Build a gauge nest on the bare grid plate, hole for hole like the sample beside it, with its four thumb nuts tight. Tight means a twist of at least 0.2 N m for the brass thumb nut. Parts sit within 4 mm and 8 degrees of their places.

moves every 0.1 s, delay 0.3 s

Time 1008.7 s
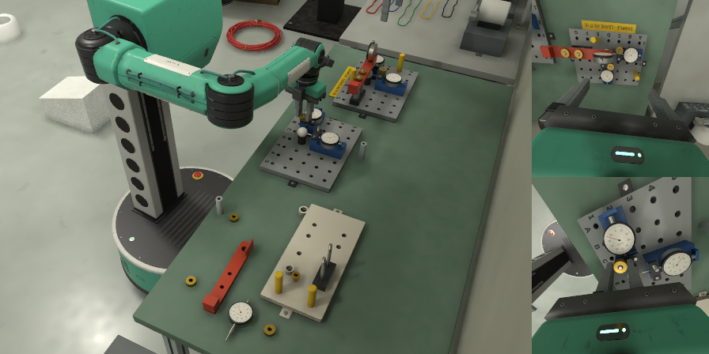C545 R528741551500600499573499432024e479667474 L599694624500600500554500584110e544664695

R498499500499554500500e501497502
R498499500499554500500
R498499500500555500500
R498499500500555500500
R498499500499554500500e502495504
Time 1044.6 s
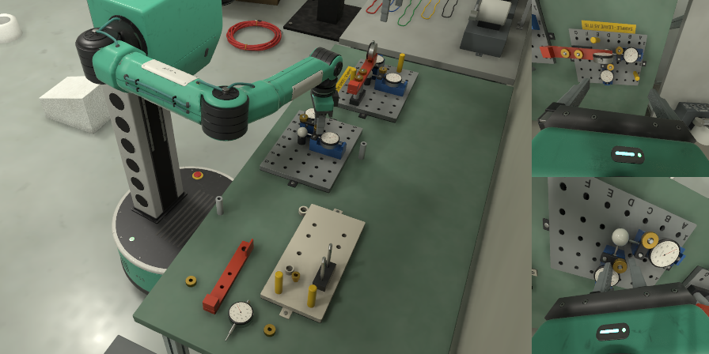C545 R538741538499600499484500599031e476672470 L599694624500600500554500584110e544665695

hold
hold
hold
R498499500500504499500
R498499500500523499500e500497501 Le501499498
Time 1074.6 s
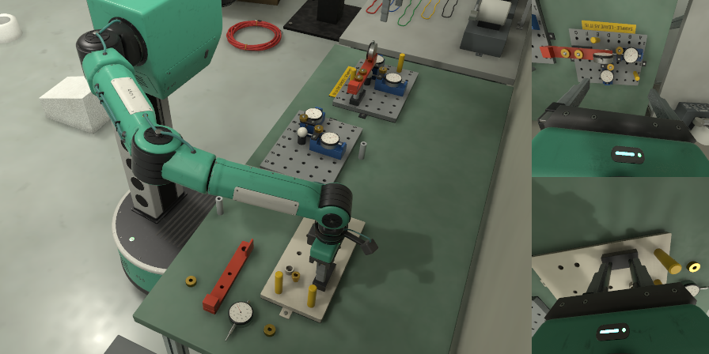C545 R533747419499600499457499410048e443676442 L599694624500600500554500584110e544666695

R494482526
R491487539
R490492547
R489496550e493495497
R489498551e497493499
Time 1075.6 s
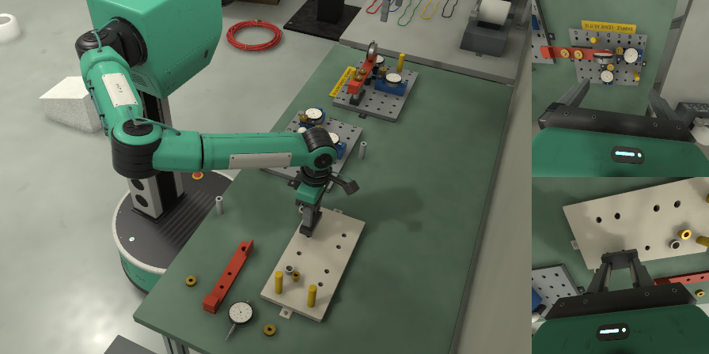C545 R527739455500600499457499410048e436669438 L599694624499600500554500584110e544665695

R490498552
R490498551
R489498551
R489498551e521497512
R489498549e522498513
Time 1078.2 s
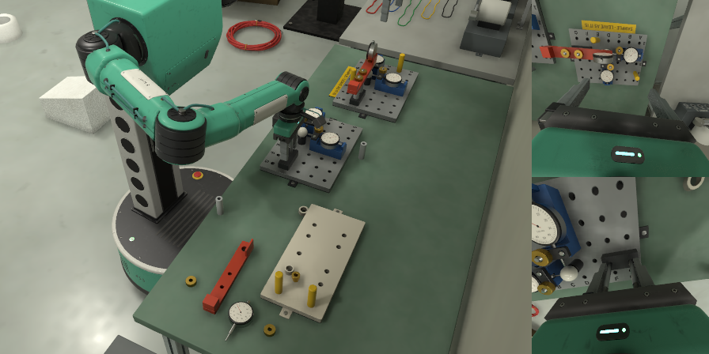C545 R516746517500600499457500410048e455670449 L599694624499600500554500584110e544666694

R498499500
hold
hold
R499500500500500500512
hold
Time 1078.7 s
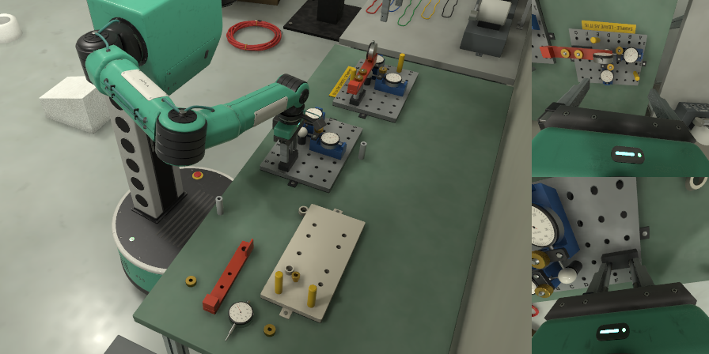C545 R516747517500600499457500410048e455671449 L599694624500600500554500584110e544666694

hold
hold
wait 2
R498492499
R498483499
R499472500
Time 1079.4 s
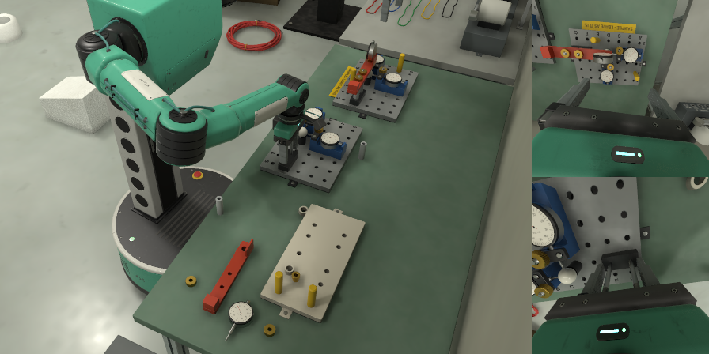C545 R516747517500600499457499410060e455671449 L599694624500600500554500584110e544666694

R499464500
R500460500
R502462501500500500480e499478502
R512471503
R524482505
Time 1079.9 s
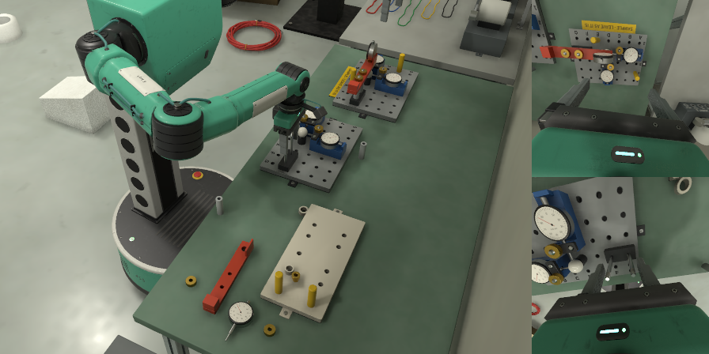C545 R516736517500600499457500410060e454665449 L599694624500600500554500584110e544666694

R536495507
R544504508
R547510509
R547513509
R546514509
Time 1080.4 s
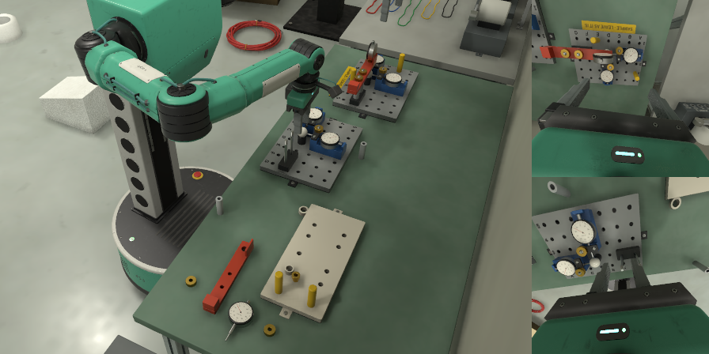C545 R527723519500600500457500410040e460659454 L599694624500600500554500584110e544666695

R545514509
R544513509
R541513508500501499500
R533514506
R525514504
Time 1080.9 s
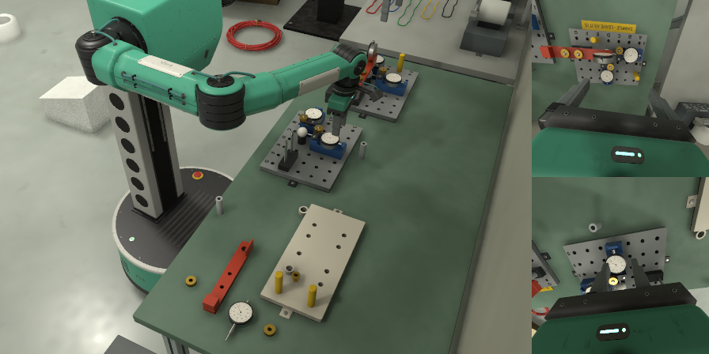C545 R553730524499600500457499410040e476665471 L599694624500600500554500584110e544666695

R514512502
R506509501
R501505500
hold
hold
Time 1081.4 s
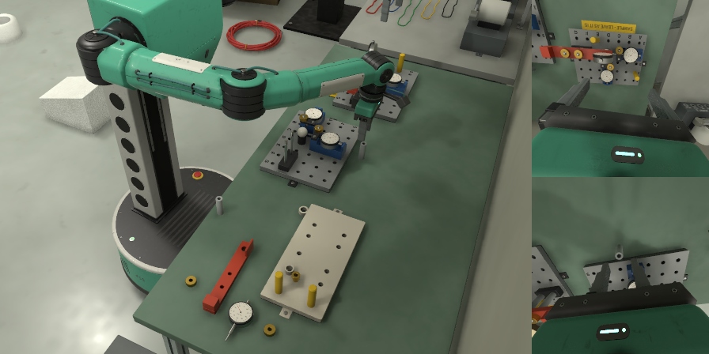C545 R570738527499600500456499410040e486671486 L599694624500600500554500584110e544666695

hold
R499505500
R499512500
R498519500
R498522499
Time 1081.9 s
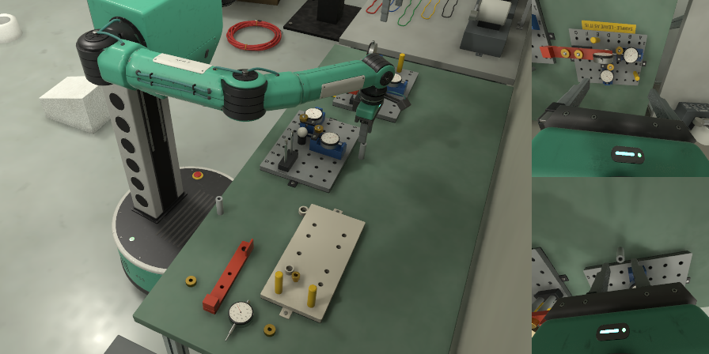C545 R570739527500600499456499410040e486672487 L599694624500600500554500584110e544665695

R499521500
R499516500
R498511499
R498507499
hold
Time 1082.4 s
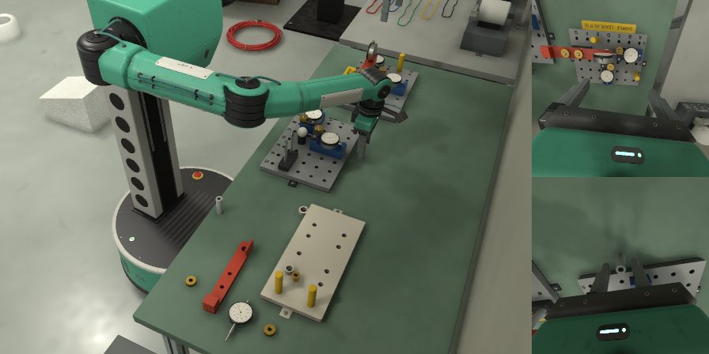C545 R571750527500600499456499410040e487678488 L599694624500600500554500584110e544666695

R499500500
R499499500500500500468
hold
hold
hold
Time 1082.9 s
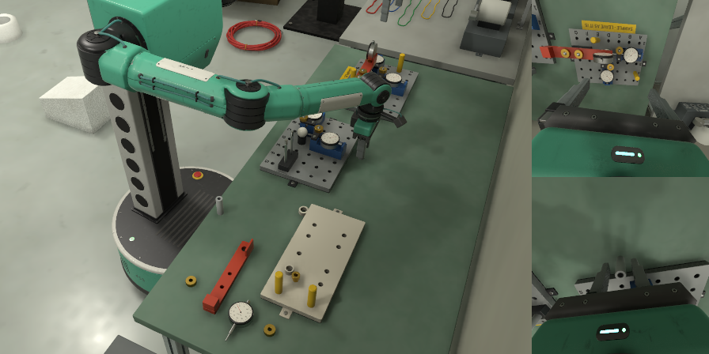C545 R571753527500600499456499410040e487680488 L599694624500600500554500584110e544665695

hold
hold
R498490500
R497481500
R494469499
R489460498
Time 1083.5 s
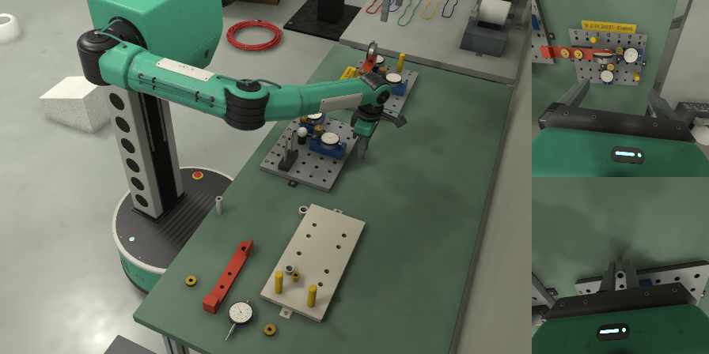C545 R570753527500600499456499410017e487680488 L599694624500600500554500584110e544666695

R477457497
R465462496
R456470495
R450478494
R447482493
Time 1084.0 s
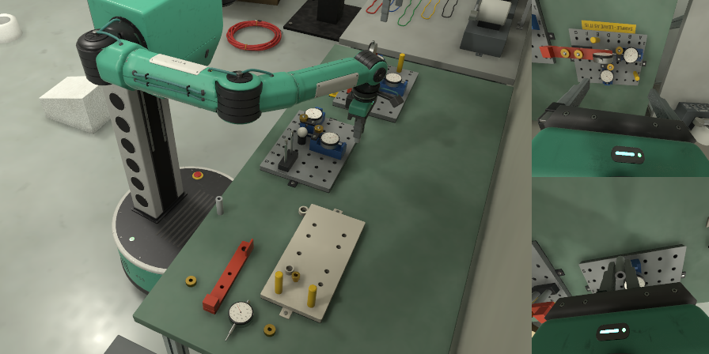C545 R563735526500600499456499410017e484670481 L599694624499600500554500584110e544665695

R447483494e473486470
R448483495e473486473
R451485495e474489476
R458490495e477494480
R466494495e482497485
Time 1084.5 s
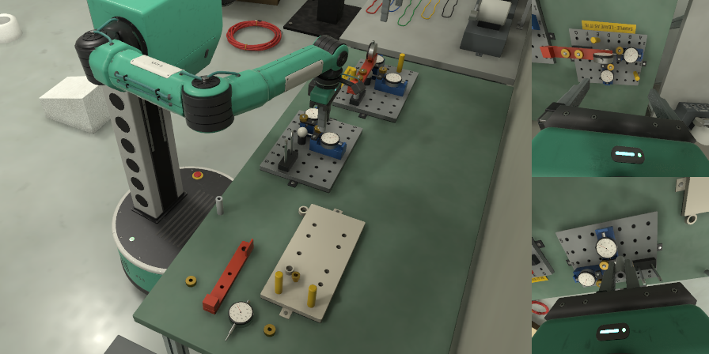C545 R537723523501600499456500410017e469660463 L599694624499600500554500584110e544665695

R477500497e489500491
R487505499
R494505500
hold
hold
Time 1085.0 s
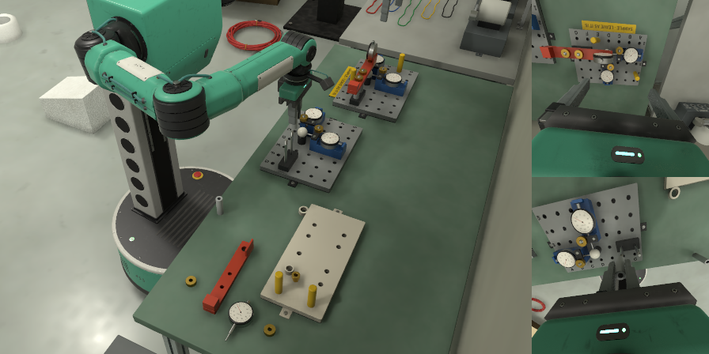C545 R519720521500600500456500410017e457656453 L599694624500600500554500584110e544665695

hold
R498500500
R499502500
R499504499
R499504499
R499504499
R499504500
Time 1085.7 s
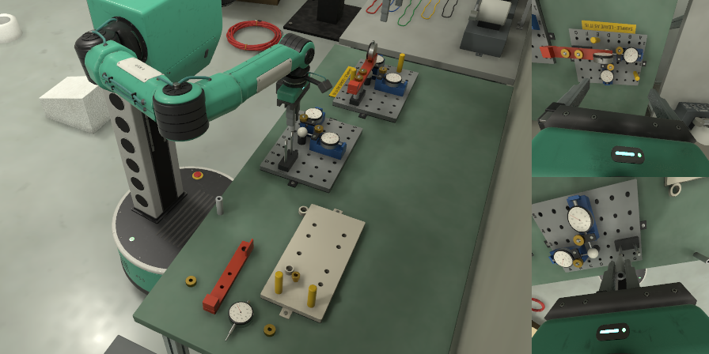C545 R518722522500600500456500410017e457657452 L599694624500600500554500584110e544665695

R498503500
R498503500
R499502500
R499501500
hold
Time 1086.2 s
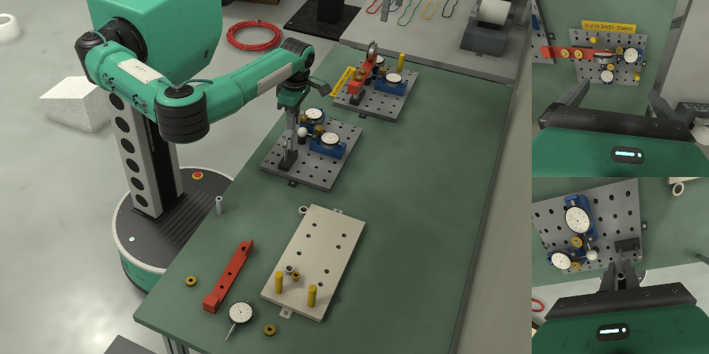C545 R518724521500600500456500410017e457659452 L599694624500600500554500584110e544665695

hold
hold
R498505500
R498513500
R499519500
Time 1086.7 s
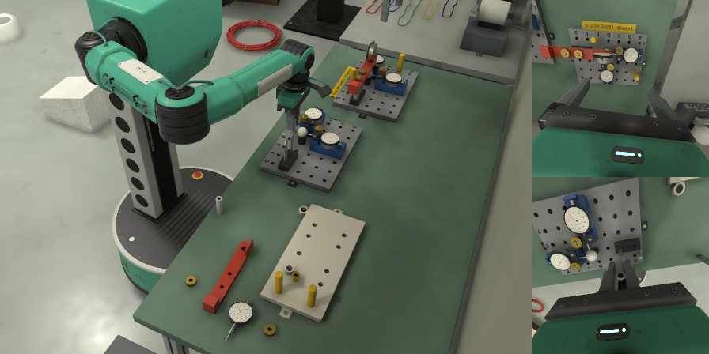C545 R518725521500600500456500410017e457659452 L599694624500600500554500584110e544665695

R499523500
R499524500
R498524500
R499519500
R499515500
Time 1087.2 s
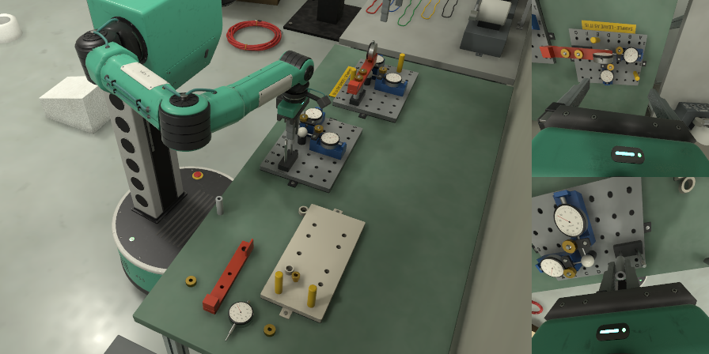C545 R518735521500600500456499410017e458663452 L599694624500600500554500584110e544665695

R499509500
R498505500
R498502500
hold
hold
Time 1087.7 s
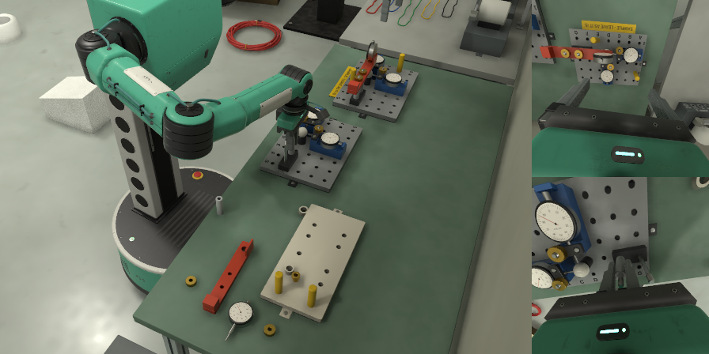C545 R518743521500600500456500410017e459669452 L599694624500600500554500584110e544665695

R499499500500500500510
hold
hold
hold
hold
